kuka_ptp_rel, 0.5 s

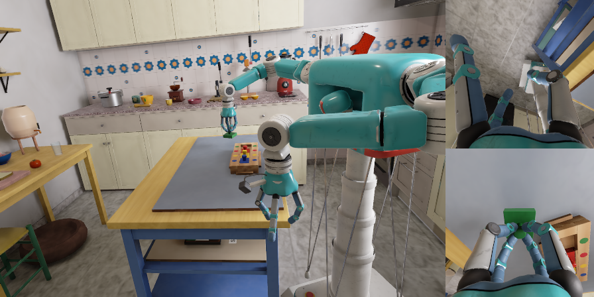R joints 36 96 -53 97 96 -71 -81, 372 -566 109, 0 -1 -100, -4 100 -1, 15, tips 0 -14 123, 14 0 123, 0 14 123, -14 0 123. L joints 69 63 -68 94 -93 85 9, 490 317 130, 0 1 -100, 81 -58 -1, 38, tips 0 25 123, 92 0 112, 0 -26 123, -96 0 109. Torso joints 519. Base. Camera 728 839 518, -20 -92 -34, -97 24 -9

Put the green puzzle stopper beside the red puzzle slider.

R: PTP_REL {A1 4.02, A2 0.76, A3 -1.84, A4 20.16, A5 -2.94, A6 -0.04, A7 5.30}
R: GRIP(0.3)
L: PTP_REL {A1 0.05, A2 0.02, A3 0.01, A4 0.09, A5 0.01, A6 0.05, A7 0.09}
L: GRIP(37.5)
